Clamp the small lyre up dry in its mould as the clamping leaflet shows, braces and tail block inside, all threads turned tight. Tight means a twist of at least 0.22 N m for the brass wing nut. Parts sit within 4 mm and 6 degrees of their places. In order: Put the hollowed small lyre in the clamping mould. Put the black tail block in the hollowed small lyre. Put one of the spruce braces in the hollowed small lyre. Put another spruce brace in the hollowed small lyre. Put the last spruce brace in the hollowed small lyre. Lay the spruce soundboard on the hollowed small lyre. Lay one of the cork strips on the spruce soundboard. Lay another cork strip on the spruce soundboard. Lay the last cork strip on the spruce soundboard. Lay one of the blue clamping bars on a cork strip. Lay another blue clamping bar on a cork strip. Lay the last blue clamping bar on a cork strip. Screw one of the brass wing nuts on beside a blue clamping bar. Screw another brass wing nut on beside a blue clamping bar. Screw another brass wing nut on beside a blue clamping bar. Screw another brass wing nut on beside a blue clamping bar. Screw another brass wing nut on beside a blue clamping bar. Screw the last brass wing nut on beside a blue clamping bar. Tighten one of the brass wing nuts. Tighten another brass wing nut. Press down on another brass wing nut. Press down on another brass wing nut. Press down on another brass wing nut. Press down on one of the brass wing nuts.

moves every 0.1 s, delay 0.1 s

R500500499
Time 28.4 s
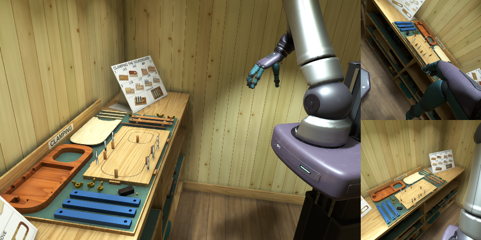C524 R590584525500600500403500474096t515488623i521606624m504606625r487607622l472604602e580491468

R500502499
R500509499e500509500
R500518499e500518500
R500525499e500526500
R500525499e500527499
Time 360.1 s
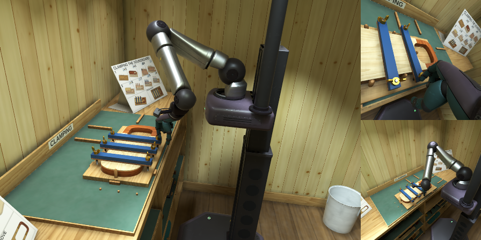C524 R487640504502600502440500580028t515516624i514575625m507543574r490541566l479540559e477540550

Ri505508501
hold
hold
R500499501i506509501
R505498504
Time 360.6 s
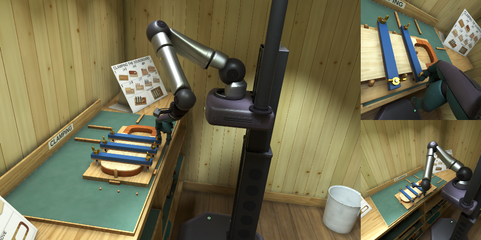C524 R488640504502600502440500580028t515516624i514575625m507543574r490541566l479540559e477540550

R508495506
R508491508500497501500i504508500
R502483509500493500500
R494477509500487500500i500505500
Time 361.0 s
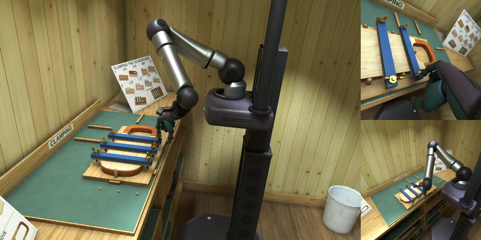C524 R489638506501600501437499578032t515516624i520583626m507543574r490541566l479540559e478537551

R480479511500478500500i498499500e519476538
R469485514500470500500i496494500e523478550
R460492517500464500500e527482558
R457497519500461500500i498496499e531484561
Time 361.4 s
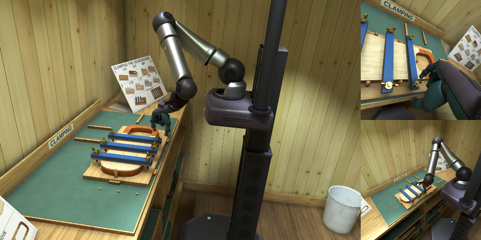C524 R481632510501600501419500558030t515516624i516579626m507543574r490541566l479540559e485530564

R456500519500460500500e534487561
R456502519500460500500i499499500e536491559
R455502519499460500500
R455502520499460500500
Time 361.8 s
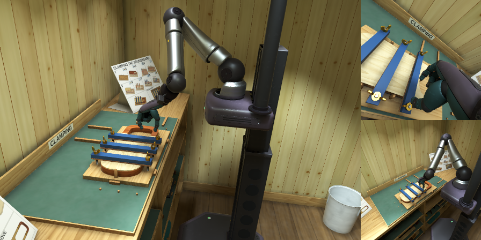C524 R467633516502600502402501519029t515516624i515578625m507543574r490541566l479540559e496527582

R455503520499460500500
R455503520499460500500
R456503519499461500500
R458503518499463500500
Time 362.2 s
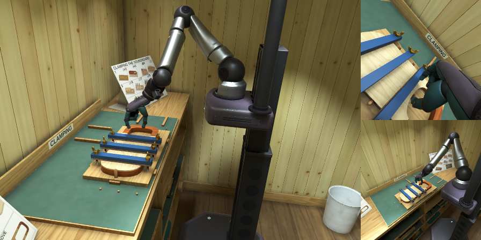C524 R453634522502600502403503476029t515516624i515577626m507543574r490541566l479540559e507525592

R463504515499468500500
R469503512499474501500e496471460
R478500508499483502500e495476463
Re497484475
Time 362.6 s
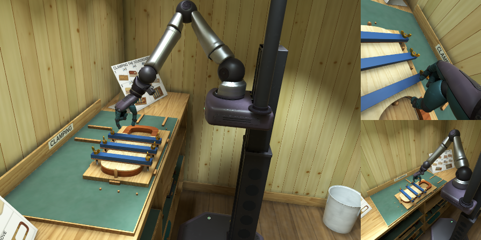C524 R443636527502600502415503447029t515516624i515577626m507543574r490541566l479540559e506517583

hold
hold
hold
hold
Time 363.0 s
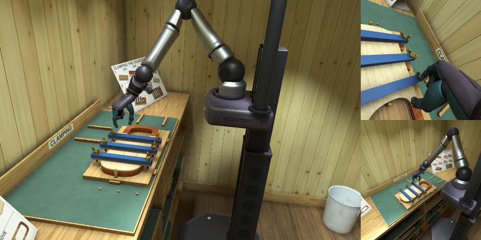C524 R442635527501600502417502445029t515516624i515577626m507543574r490541566l479540559e506515580

hold
R501502500499500500500
R501505499
R501507499
R500507499498501501500
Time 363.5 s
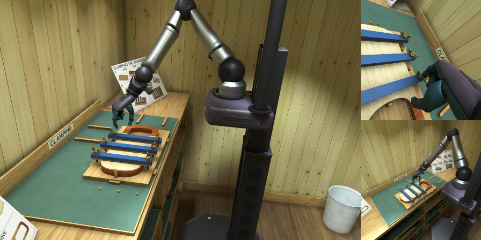C524 R442637527501600501417501445029t515516624i515577626m507543574r490541566l479540559e506518583

R500506499
R500505498
R501505497
R501505495
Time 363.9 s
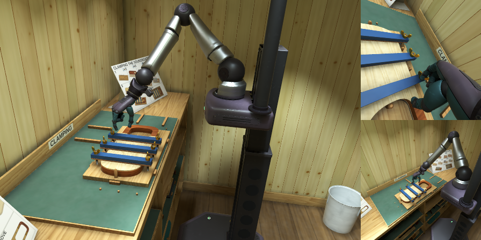C524 R441639526500600500416500445029t515516624i515577626m507543574r490541566l479540559e505524589

R501504495
R501502494
R500500494
R499500493500501500500
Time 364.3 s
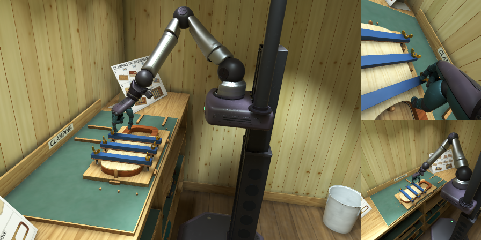C524 R441640524500600500416500446029t515516624i515577626m507543574r490541566l479540559e504526590

R499500493500506500500
R499500492500511500500
R499500491500515500500i500503500
R499500491500517500500i501505500
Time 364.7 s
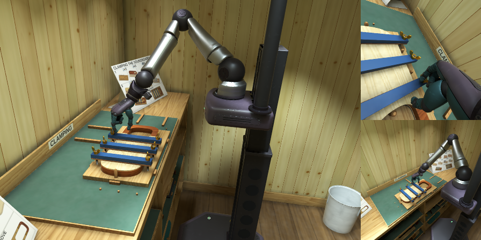C524 R441640523500600500411500453027t515516624i515572625m507543574r490541566l479540559e503531593

R498500491500518500500i500507500
R498500490500518500500i500509501
R497500490500518500500i500511501
R496500491500518500500i500512501
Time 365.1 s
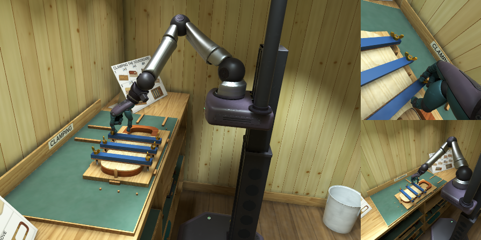C524 R440640520500600500404500472026t515516624i515572625m507543574r490541566l479540559e500536594

R496500491500519500500i500512501
R495500492500520500500i500511501
R495500493500520500500i500511500
R493500493501521500500i500511500
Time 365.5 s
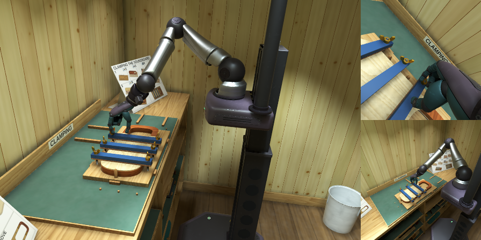C524 R439640518500600499400500492028t515516624i515575626m507543574r490541566l479540559e495539591

R493500495501521500500
R492500495501522500500i500513500
R491500497500523500500
R490500497500524500500i500514500
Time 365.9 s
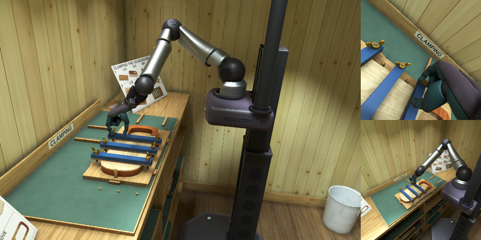C524 R437640516500600500401500515027t515516624i515574625m507543574r490541566l479540559e490540585

R490500499500526500500e484509479
R489500500500527500500i500516500e484510479
R489500502501527500500i499517500e485510479
R489500503501527500500i499519500e486509479
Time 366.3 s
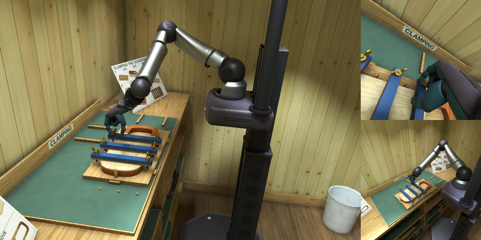C524 R435640515500600499409500541026t515516624i516572625m507543574r490541566l479540559e485543579

R490500505501527500500e487509480
R490500506500528500500i498522500
R490500508500528500500i498523500
R492500509500527500500i497524499
